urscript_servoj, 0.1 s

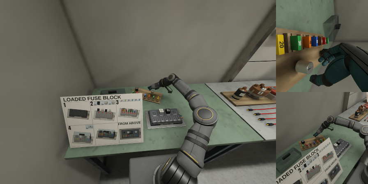R joints 52 67 77 65 -25 55 -105, 643 -37 75, 57 1 -82, -1 100 0, 35, tips 13 15 105, 17 63 105, 3 63 105. Torso joints 471. Base. Camera 24 151 592, 75 -7 -66, -9 -100 0
servoj([0.9083, 1.1662, 1.3446, 1.1432, -0.4311, 0.9626, -1.8354])
rq_move(143)
set_thumb([0.013, 0.015, 0.105])
set_index([0.017, 0.063, 0.105])
set_middle([0.003, 0.063, 0.105])
set_torso([0.471])
set_base([0.000, 0.000, 0.0000])

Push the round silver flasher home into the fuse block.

servoj([0.9228, 1.1981, 1.3269, 1.1823, -0.4403, 0.9178, -1.8567])
rq_move(121)
set_thumb([0.013, 0.012, 0.105])
set_index([0.017, 0.067, 0.105])
set_middle([0.003, 0.067, 0.105])
set_base([0.000, 0.000, -0.0001])
